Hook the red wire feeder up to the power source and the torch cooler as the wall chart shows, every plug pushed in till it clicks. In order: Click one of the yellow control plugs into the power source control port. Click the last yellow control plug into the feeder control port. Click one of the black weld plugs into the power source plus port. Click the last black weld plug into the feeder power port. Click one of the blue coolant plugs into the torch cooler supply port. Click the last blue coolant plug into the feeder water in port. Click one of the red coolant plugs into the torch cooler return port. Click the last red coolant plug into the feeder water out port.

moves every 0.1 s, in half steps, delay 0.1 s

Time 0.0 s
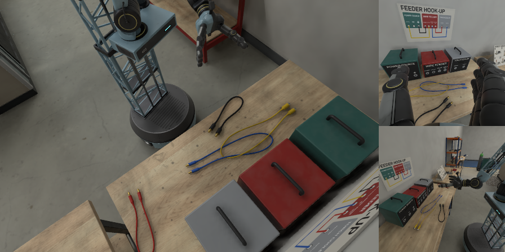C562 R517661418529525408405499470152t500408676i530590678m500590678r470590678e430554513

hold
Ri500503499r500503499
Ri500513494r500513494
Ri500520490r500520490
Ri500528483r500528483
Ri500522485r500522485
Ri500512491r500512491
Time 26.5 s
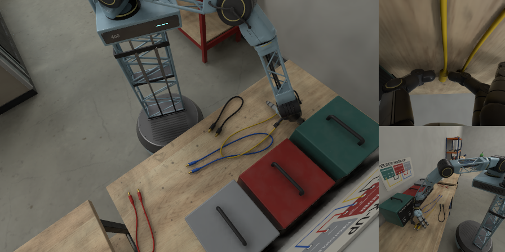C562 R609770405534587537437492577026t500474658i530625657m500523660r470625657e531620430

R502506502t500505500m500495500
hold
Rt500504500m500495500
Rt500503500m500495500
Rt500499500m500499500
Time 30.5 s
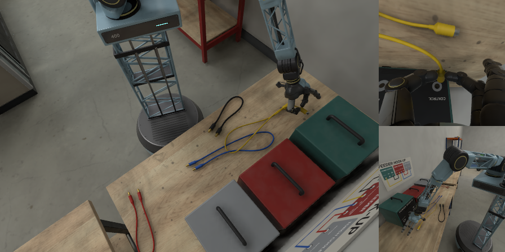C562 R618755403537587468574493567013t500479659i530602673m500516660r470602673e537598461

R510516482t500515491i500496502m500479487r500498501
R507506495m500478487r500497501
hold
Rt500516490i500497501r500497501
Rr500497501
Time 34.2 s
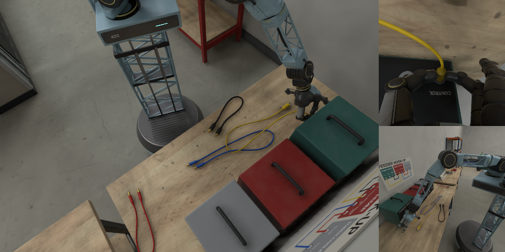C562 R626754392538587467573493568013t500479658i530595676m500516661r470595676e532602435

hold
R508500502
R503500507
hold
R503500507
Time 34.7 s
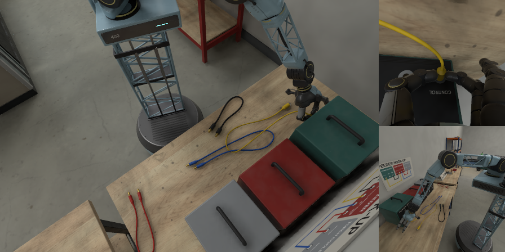C562 R627754392538586467573493568013t500479658i530595676m500516661r470595676e532602435

hold
hold
R503500507
R502500509
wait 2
R501500504t500508496m500488493
R500498500t500500499m500499500
Rt500499500m500501500
R500498500t500499500
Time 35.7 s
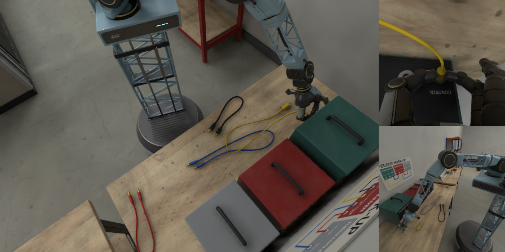C562 R627754392538586467573493568013t500479659i530595676m500516661r470595676e532602435

R498498502t500499500m500502500
R498498502t500499500m500502500
R498494502t500495500i500507497m500506500r500507497
R496488501i500516491m500507499r500516491
R492476509t500497499i500517490m500505499r500517490e497472505
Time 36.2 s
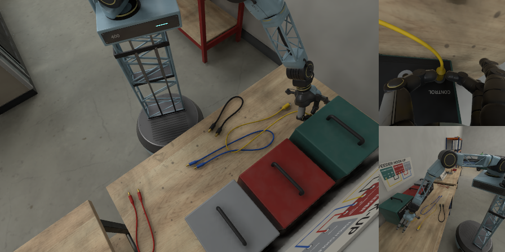C562 R627753392539586468572493569018t500477658i530596676m500519661r470596675e532602436

R489466516i500516490r500516490
R486466520502496498500i500514490r500513491
R487474516503492496500i500511491r500510492
R485482513503490496500i500508494r500508494
R486484518504488499500
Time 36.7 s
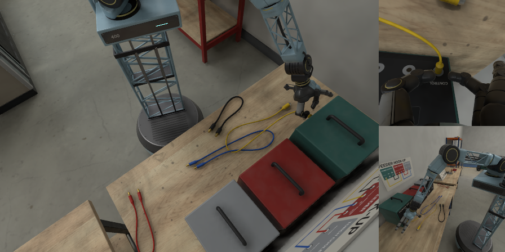C562 R624746395541586470570491570026t500474657i530620661m500523660r470619661e532593441

R482486517504490499500
R479484514507484495500
R479480524510470492500
R476478526512460492500
R470486518512454492500
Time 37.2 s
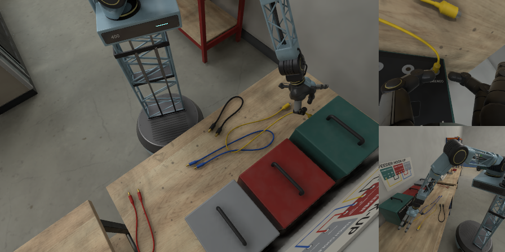C562 R620742400548586481559485579026t500474657i530624657m500524660r470624657e536590460

R468492518509452494500e494492470
R469498524507450497500e494498468
R474500527506448499500e494502468
R471504521504448501500
R470506518504448501500
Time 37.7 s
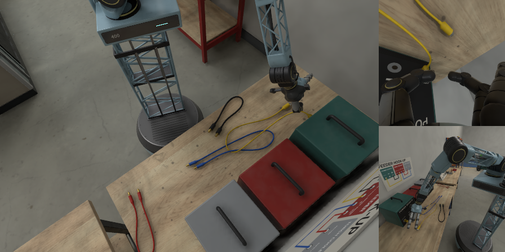C562 R614740407554584508521477595026t500474657i530624657m500524660r470624657e534588455

R473510523502448500500
R475514521498448502500
R476520518496450501500
R478526516494450499500
R481532514491450496500
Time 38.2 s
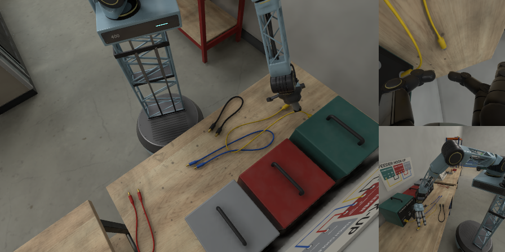C562 R607742412544585530479478595026t500474657i530624657m500524660r470624657e534592450

R485536513487452493500
R485544511485454493500
R490550508486460491500
R493558505491474494500
R498554502495488497500
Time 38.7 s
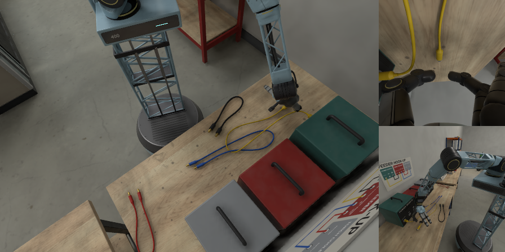C562 R603752415535586537441490580026t500474657i530624657m500524660r470624657e536602449

R498542500
R498524500
R498510500
Rt500501501
hold
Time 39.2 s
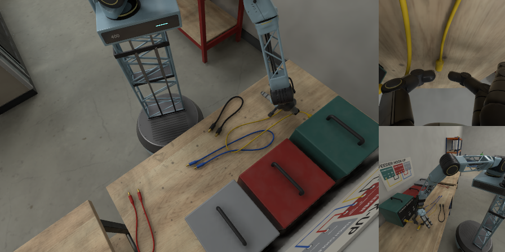C562 R602761416534587537437492577026t500474657i530624657m500524660r470624657e536610447

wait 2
R502514498
R504528499500498500500
R504540499
R502536500
R500528500
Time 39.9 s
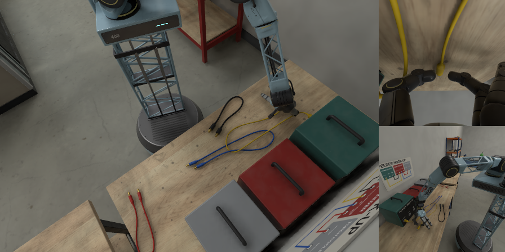C562 R603766415534587537436492577026t500475658i530624657m500524660r470624657e536614446

R498516502t500500499
R500508500
hold
hold
hold
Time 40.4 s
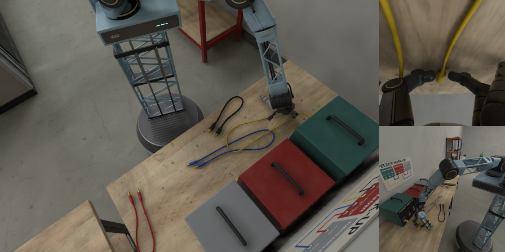C562 R603770415534587536436493577026t500475658i530624657m500524660r470624657e536618446

R500502500t500503500m500496500
R500506500t500505501m500495500
Rm500495500
R498504502502500500500t500504500m500495500
Rt500504500m500495500
R498500500t500501498m500495497
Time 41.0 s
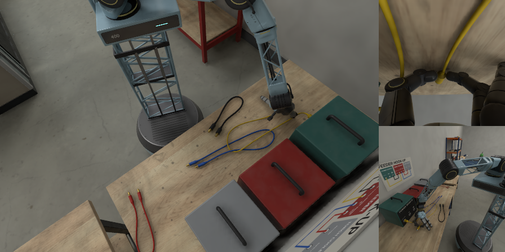C562 R603771416534587537436493577017t500479659i530624657m500518661r470624657e536618446

Rt500503497i500496503m500493496r500498502
Rt500504497i500495504m500492496r500496503
Rt500505498i500493505m500492497r500495504
Ri500493506m500491496r500496504
Rt500506497i500493505r500493505
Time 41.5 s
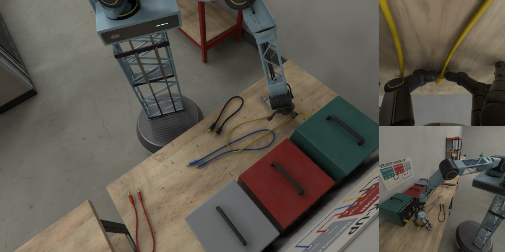C562 R603770416534587537436492577015t500478658i530620661m500516660r470620661e536618445

Rt500507497i500493505m500490495r500493505
Rt500508496i500492506m500489494r500494504
Rm500488494r500495504
Rt500509496i500493505m500487494r500495503
Rt500509495i500492506m500487493r500495503
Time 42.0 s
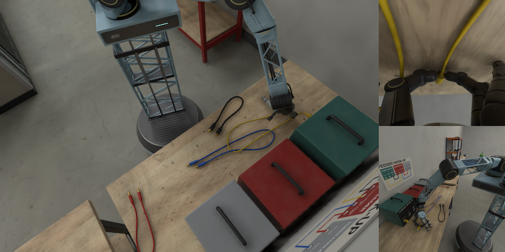C562 R603770416533587537436492577014t500479658i530617663m500516660r470612667e536618445

Rt500510495m500486493
Rm500485492r500497502
R500488500e503492507
R500462500t500511494i500492505m500483491r500497502
R498430498501504496500
R497400495504512493500t500512493i500495503m500481489r500497502
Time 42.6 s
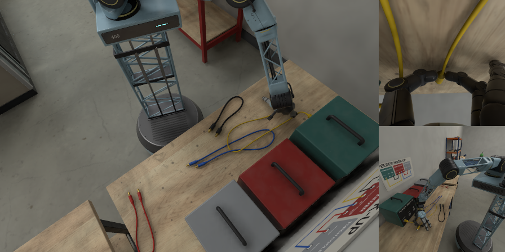C562 R603768416533587537436491577014t500479659i530611668m500516661r470606671e536616447

R485396483506524491500t500513493i500493504m500481489r500497502
R472406468506532491500
R455430452506538491500i500494503m500480488r500497501
R446454442506542491500e476436467
R438476434504544491500t500514491i500496502m500479487r500497501e479456465
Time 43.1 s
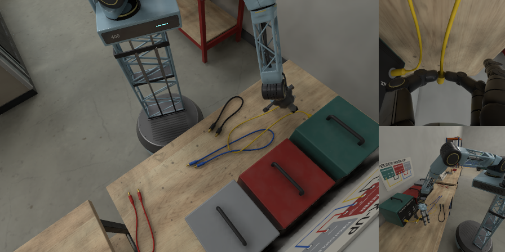C562 R598745410547582531454493588012t500480659i530602673m500515660r470602673e533592444

R440490435504544493500t500515491i500496502m500478487r500497502e482472468
R440498435501546494500
R443500437501546496500i500497502m500477486r500496502
R443500439500546498500
R443500439500546500500
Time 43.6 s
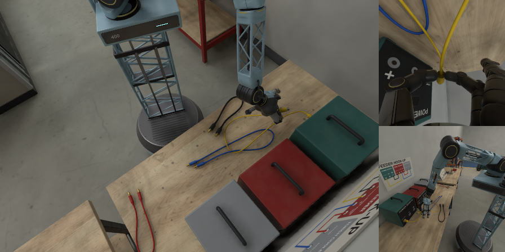C562 R584742393561579511491493599012t500480659i530597675m500515661r470598675e528584436

R441502437500546502500
R441500437500546502500
R441498437499546504500e499494504
R442498435501546506500e499492504
R440500435502544509500
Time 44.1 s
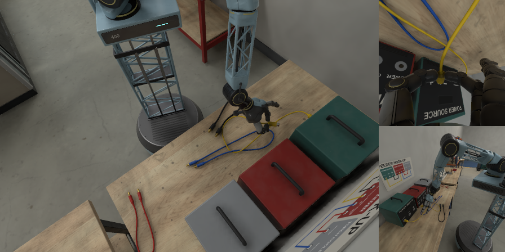C562 R569742377560579487531492595012t500480659i530596676m500515661r470595676e526582434

R437502428504544509500
R437512426504542511500
R440526423506538511500
R456544434506528509500
R473556450505518507500
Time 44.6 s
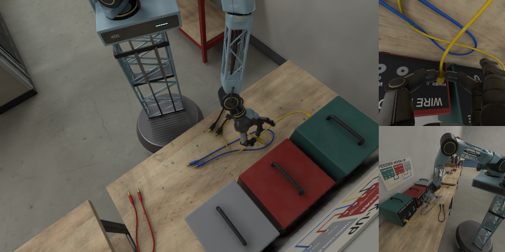C562 R554745359546584471563493577013t500480659i530596676m500515661r470595676e523581427

R491556472503508505500
R500544488
R503526495
R500512498
Rt500513492i500498500m500481489r500498501
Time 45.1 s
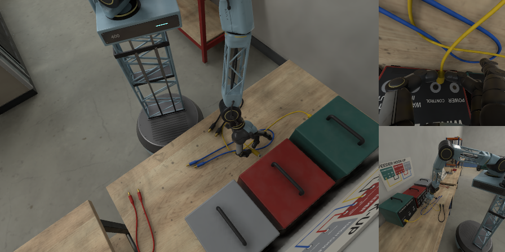C562 R551757351540587470569493572013t500480659i530596676m500516661r470595676e522590420

Rt500509495i500497501m500487493r500496502
Rt500508495m500488493r500497501
Rr500499500
Rr500501499
R500498498
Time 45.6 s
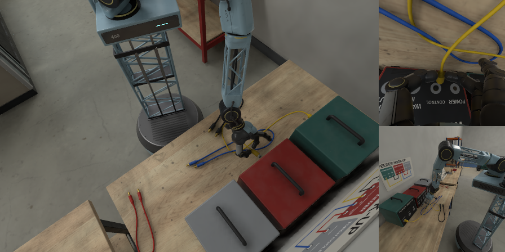C562 R551757351540587470569493572013t500479659i530593677m500516661r470592677e523591420

R503490484i500501499r500502499
R506482471500502500500
R506484471t500509495m500487493
R506492481t500508495m500488493
R506498491
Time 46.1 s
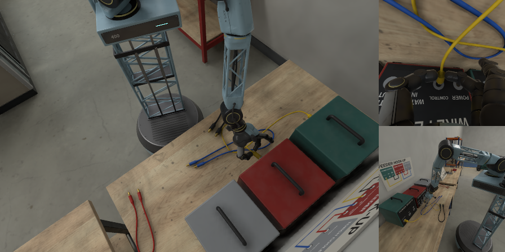C562 R552755347540587469570493571013t500479659i530594676m500516661r470594676e520589417

R506498491
R504498491
R504498491
R506498493
R506498493m500487492
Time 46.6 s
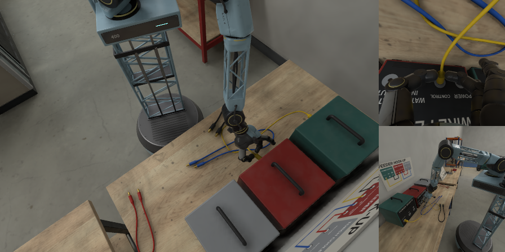C562 R553754345540587469570493571013t500480659i530594676m500516661r470594676e519589415

R507498495500502500500t500510495m500484491
R511498498500504500500t500511494m500482490
R512498502500506498500t500513493m500480488
R513498505498506498500t500514492m500478486
Rt500515491m500476484
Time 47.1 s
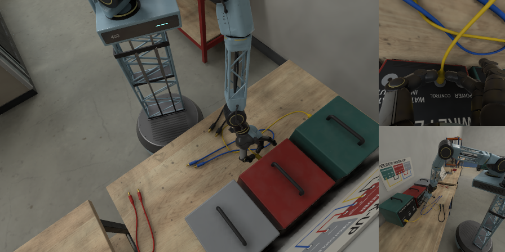C562 R554754344539587468572493569013t500480659i530594676m500516661r470594676e519589415

hold
R506498499500498500500
hold
hold
hold
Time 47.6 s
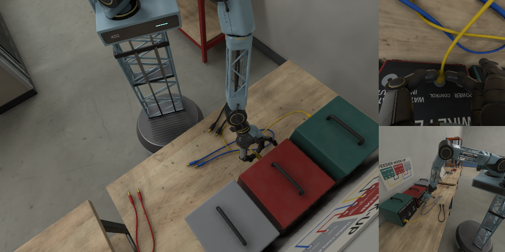C562 R555754345538586467573493568013t500480659i530594676m500516661r470594676e520589416

R508498502
R510498502
R513496498
R513496495
R516496493
R516498491
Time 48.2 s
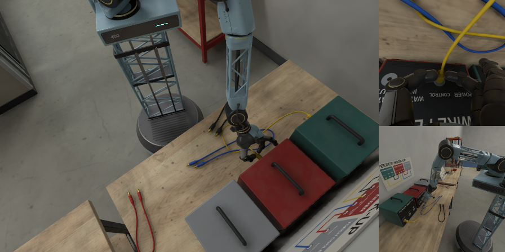C562 R555754344538586467573493568013t500480658i530594676m500516661r470594676e520589416

R517498489
R519498488
R517500487
R517500489
R515500489
